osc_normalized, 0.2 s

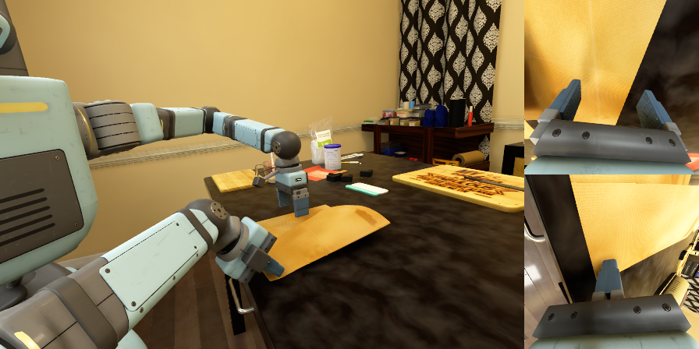R 431 296 16, 37 57 -73, 40 62 68, 0. L 374 550 33, 4 -2 -100, -75 66 -4, 88. Camera 645 -96 310, -47 85 -24, 88 46 -10

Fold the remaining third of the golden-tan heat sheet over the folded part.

[0.000, 0.000, 0.000, 0.000, 0.000, 0.000, 1.00, -0.001, 0.000, -0.065, 0.000, 0.000, 0.000, -0.88]
